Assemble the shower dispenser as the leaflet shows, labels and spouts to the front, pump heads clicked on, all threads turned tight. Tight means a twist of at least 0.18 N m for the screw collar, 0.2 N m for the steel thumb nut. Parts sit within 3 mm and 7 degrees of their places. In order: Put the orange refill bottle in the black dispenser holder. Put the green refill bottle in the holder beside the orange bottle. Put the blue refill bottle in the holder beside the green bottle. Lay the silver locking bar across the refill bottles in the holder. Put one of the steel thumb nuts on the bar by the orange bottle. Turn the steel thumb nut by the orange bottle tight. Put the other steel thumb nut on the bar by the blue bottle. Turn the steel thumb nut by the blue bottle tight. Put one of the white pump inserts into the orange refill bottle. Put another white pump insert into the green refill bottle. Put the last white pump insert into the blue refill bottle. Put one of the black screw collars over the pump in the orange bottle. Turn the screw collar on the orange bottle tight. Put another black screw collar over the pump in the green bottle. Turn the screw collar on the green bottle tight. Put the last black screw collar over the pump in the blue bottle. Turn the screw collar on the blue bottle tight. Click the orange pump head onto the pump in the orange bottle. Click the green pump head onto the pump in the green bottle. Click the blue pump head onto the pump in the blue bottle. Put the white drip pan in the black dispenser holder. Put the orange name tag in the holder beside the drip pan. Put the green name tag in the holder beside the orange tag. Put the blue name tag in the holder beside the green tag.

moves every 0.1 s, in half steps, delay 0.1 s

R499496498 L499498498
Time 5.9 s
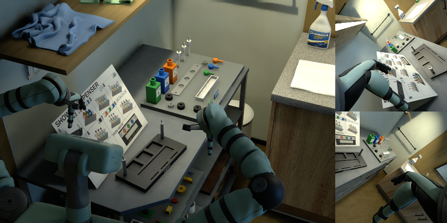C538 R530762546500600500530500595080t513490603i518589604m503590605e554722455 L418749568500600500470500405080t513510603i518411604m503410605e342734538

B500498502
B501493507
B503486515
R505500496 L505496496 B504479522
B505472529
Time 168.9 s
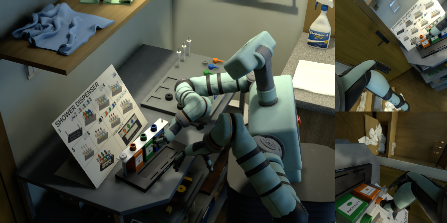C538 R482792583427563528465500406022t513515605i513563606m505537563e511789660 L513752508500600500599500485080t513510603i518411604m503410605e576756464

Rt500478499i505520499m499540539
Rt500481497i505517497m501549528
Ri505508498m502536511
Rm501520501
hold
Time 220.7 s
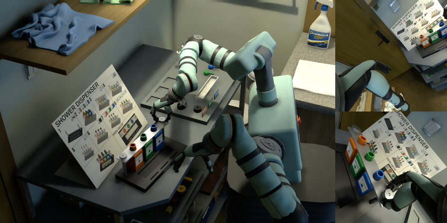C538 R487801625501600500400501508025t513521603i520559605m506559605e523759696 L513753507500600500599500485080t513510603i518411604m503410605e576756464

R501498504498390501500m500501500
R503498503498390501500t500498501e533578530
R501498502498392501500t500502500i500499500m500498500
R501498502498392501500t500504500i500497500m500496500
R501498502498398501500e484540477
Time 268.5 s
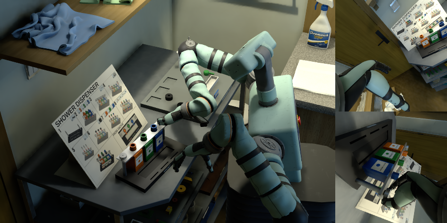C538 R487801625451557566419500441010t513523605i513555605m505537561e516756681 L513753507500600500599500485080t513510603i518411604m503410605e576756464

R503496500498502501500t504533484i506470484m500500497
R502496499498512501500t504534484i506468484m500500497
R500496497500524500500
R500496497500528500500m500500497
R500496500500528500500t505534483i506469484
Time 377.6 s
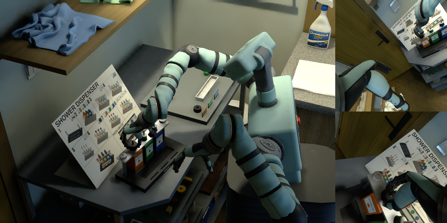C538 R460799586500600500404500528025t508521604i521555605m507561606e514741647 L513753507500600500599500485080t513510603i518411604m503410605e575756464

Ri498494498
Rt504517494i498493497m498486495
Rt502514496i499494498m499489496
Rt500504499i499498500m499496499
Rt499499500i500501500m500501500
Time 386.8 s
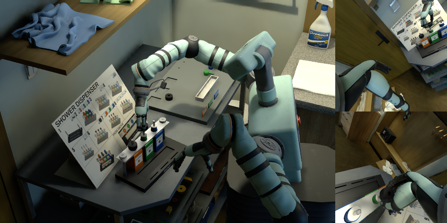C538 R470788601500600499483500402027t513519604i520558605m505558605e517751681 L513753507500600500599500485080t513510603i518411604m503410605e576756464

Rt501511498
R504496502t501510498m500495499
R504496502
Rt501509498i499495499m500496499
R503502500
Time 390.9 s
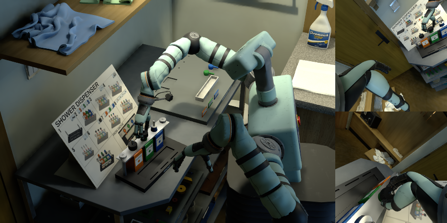C538 R470797601500600501437501422027t511519604i520559606m505559606e520742682 L513753507500600500599500485080t513510603i518411604m503410605e576756464

R504496502498600501500
R504496502500602500500e516420419
R504496502500602500500
R504496502501600502500t502505499i499496499m500496499
R504496502503602503500t501502500i500499500m500499500
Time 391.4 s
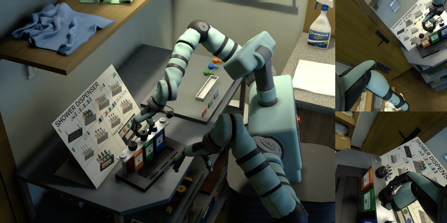C538 R470797601501600500400501506028t512519604i520559606m505559606e525723661 L513753507500600500599500485080t513510603i518411604m503410605e576756464

R504496502503596503500t500499500i500501500m500501500
R504496502501566502500t499499500i500501500m500502500
R504496502501528502500t500498500i500502500m500502500
R503496503501472502500t500497500i500502500m500502500
R501496502500424500500t500497500i500504500m500503500
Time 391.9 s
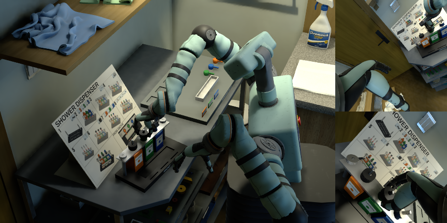C538 R470797600500600500410500543033t511517604i521562606m505562606e527719648 L513753507500600500599500485080t513510603i518411604m503410605e575756464

R503496503500404500500i500503500e484528604
R503496503500398500500m500502500
R503496500499398498500t501499500m500501499
R503498500499400498500m500500499
R501498502497398500500t501500500
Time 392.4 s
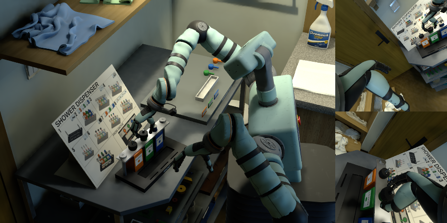C538 R470797600501600502412501453038t512514604i521565606m505565606e523732675 L513753507500600500599500485080t513510603i518411604m503410605e576756464

R500496503497398500500t501503500i499496500m500496500
R501496504497400500500t501504500m500498500
R503498503497404500500t501515497i499491498m500493498
R501498502497432500500t500503500i500497500m500497500
Rt500508499i500494499m500495499
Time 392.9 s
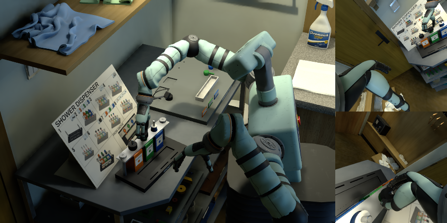C538 R470797601500600501477501403028t513520604i520560605m505561605e517753682 L513753507500600500599500485080t513510603i518411604m503410605e576756464

R503496500500530500500t501514497i499491498m500492498
R504498502500576500500t501517496i499491498e525432508
R504498502498596501500t501515496
R504498502498600501500t502511498i499493499
R501498502500600500500t502508498i499495499m499495499
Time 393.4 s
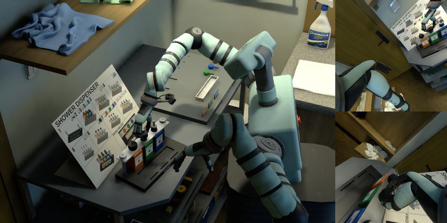C538 R470797600500600501430501428026t512520604i520559605m506560605e521741681 L513752507500600500599500485080t513510603i518411604m503410605e576756464

R501498502500602500500t502506499m499496499
R503498503501602502500t502505499i500497499m500497499
R503498503503602503500t501503500i500498500m500498500
R503498503503602503500t500501500i500499500m500499500e517460379
R503496503501596502500t499500500i499500500m499500500
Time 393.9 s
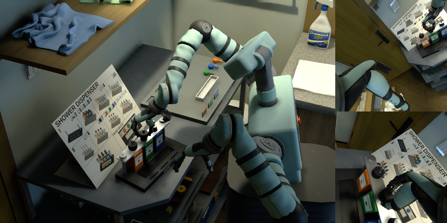C538 R470797600501600500403501525029t513519605i520559606m505561605e527720653 L513753507500600500599500485080t513510603i518411604m503410605e575756464

R504496502501566502500t500499500i499501500m500501500
R504496502501534502500t500498500i500502500m500502500
Rt500497500i500502500m500502500
Rt500497500i500503500m500503500
Ri500502500m500502500
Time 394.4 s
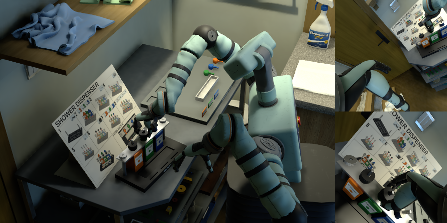C538 R470797601500600500416500555034t512516605i520563606m505563606e529718642 L513753507500600500599500485080t513510603i518411604m503410605e575756464

Ri500502500
hold
hold
R501498502500458500500
R500498500500416500500
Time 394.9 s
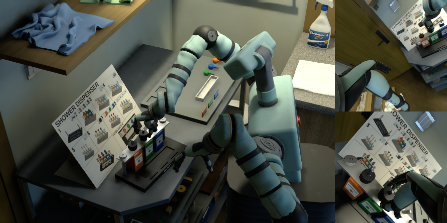C538 R470797600500600500410500544037t512515605i520564606m505564606e528719646 L513753507500600500599500485080t513510603i518411604m503410605e575756464

R501498502500402500500
R501498502499400498500
R501498502499398498500e481558603
R501496502497398500500
R501496502497398500500
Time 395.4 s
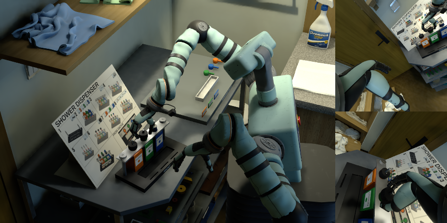C538 R470797600501600501412501452037t512515605i520564606m505564606e523731674 L513753507500600500599500485080t513510603i518411604m503410605e576756464

R501496502497400500500t501503500i500496500m500497500
R501498504497400500500t501504499i500497499m500498499
R501498504497404500500t502515497i499492499m500493498
R501496502497432500500t500501500i500499500m500499500
R503496500497472500500t500509498i500494499m500495499
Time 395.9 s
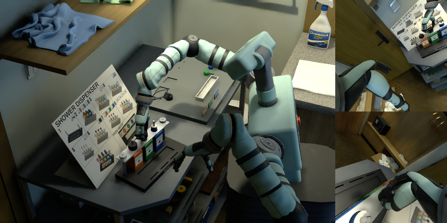C538 R469797600500600501477501403028t514520604i520561605m505561605e517753681 L513753507500600500599500485080t513510603i518411604m503410605e576756464

R503498500500530500500t500518495i499490497m500491497
R503498500500578500500t501522493i499489497m500490496e524430504
R503496500498598501500t501520494m500491497
R503496500498602501500t502518495i499492498m500492498
R503496500500602500500t502516496i499493499m500493498
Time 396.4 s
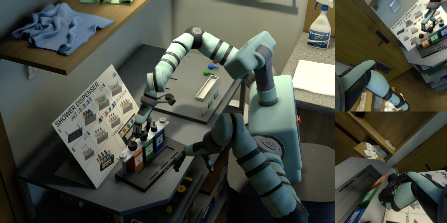C538 R470797600501600500423501436026t512520604i520558605m506560604e522735678 L513752507500600500599500485080t513510603i518411604m503410605e576756464

R501496502501602502500t502514497i499494499m499494499
R500496503501604502500t502511498i499495500
R501496502501604502500t502508498i499497499m500496499e519448381
R501496502501604502500t500503499i500499499m501498499
R501496502503598503500t499500500i500500499m501500500
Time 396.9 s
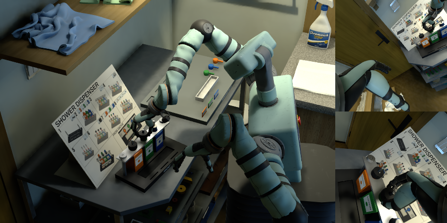C538 R469797600501600499404501529028t512519604i520559605m506560605e528719650 L513753507500600500599500485080t513510603i518411604m503410605e576756464

R503496500504566502500t500499500i500501500m500501500
R504496502503526500500t500499500i500502501m500502500
R504498502500470500500t501498500i500503501m500503500
R504498502500422500500i500502500
R504498502500402500500m500501500
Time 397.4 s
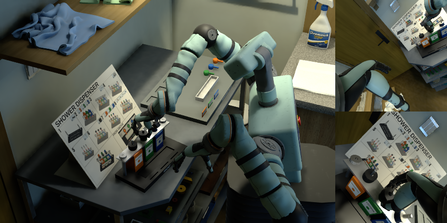C538 R469797600500600500405500530033t512517604i520562605m506564605e528718649 L513753507500600500599500485080t513510603i518411604m503410605e575756464

R504498502499396498500m500499500
R504498502499396498500t500499500i500501500m500499500
R501498502500396500500t500498500m499500500
R501498502500396500500i500501500
R501496502497396500500t501502500i500498500m500497500
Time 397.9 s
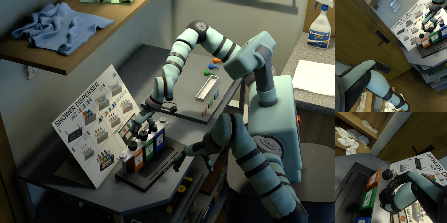C538 R469797600500600502422501438035t512515604i520563605m505563605e522734677 L513753507500600500599500485080t513510603i518411604m503410605e576756464

R503496503497398500500t501504500i500499500m500498500
R501498504497402500500t501515497i499493499m500493498
R501498502496430498500t500503500i500497500m500498500
Rt500507499i500496500m500495499
R503498500500530500500t501517495i499492498m500491497e508472501
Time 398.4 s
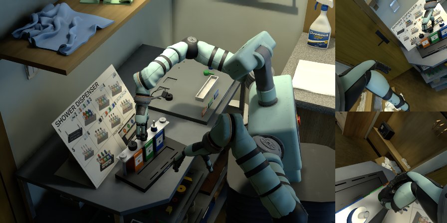C538 R469797600500600500479500402028t513519604i520560605m505560605e516753681 L512753507500600500599500485080t513510603i518411604m503410605e576756464

R503498500501578502500t501522493i499490497m499490496
R504498502500598500500t501518495i499493498m499492497
R503498500498602501500t501517496m500491498
R502498499498602501500t502514497i499494499m500492498
R501496502500602500500t502513497i499495499m500493498
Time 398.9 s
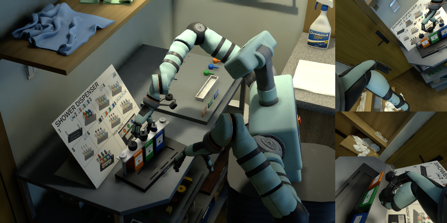C538 R470798600501600500412501453026t512520604i520559605m505560605e524729673 L513753507500600500599500485080t513510603i518411604m503410605e576756464

R501496502501604502500t502511498i499496500m500494499e520436393
R501498502501604502500t501507499i500497500m500496499
R501498502501604502500t500503500i500499500m500499500
R501498502503596500500t499500500i500500499m500501500
R503496500503566500500t500499500i500501500
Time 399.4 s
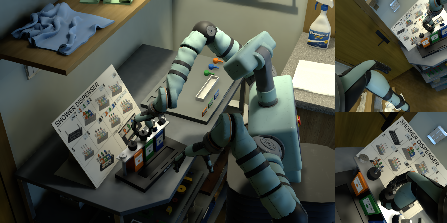C538 R469798600501600499411501545029t512518604i520559605m506560605e529718644 L513753507500600500599500485080t513510603i518411604m503410605e575756464

R504498499503534500500t501499500i500502500m500502500
R504498502501514502500t501498500i500503500m500502500
Rt501498500i500503500m500502500
Ri500501500
hold
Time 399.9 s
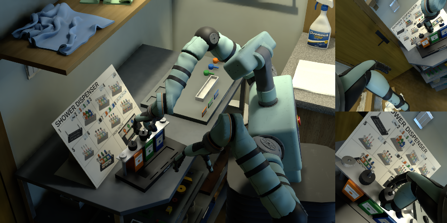C538 R469798600500600500419500559034t512516604i520562605m506563605e530718639 L513753507500600500599500485080t513510603i518411604m503410605e575756464

Rt500499500i500501500
Rt500499500
R503498503500494500500m500501500
R504498505500458500500i500501500
R505496503500418500500
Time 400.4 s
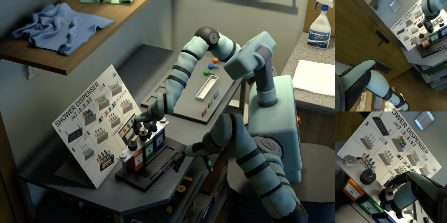C538 R469798600500600500412500547036t512515604i520563605m506564605e529718643 L513753507500600500599500485080t513510603i518411604m503410605e575756464

R505496503499400498500
R503496503499396498500
R501498502500396500500
R501498502498398501500
R503496503497398500500
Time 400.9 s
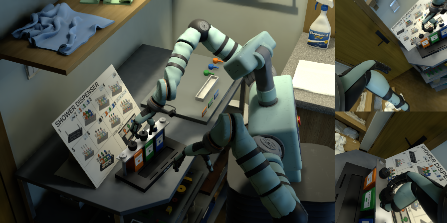C538 R470798600500600501407501463036t512515604i520564605m506564605e525725667 L513753507500600500599500485080t513510603i518411604m503410605e575756464

R501496504499396498500t500503500i500498500m500497500
R500498503499396498500t501504500i500496500m500495500
R501498502497402500500t501501500i499500500m500499500
R503498500496432498500t501509499i499496500m500496499
Rt501518496i499492499m499492498
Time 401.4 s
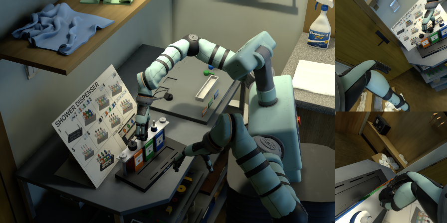C538 R470797600500600501477501403030t513518604i520561605m506561605e517752681 L512753507500600500599500485080t513510603i518411604m503410605e576756464

R504498502500530500500t502524493i499489498m499489497
R503498503501578502500t501520494i499492498m500491497e524426501
R503496500498598501500t501515496m500492498
R503496500498602501500t501513497i499494499m500493498
R501498502500602500500t501510498i500496500m500495499
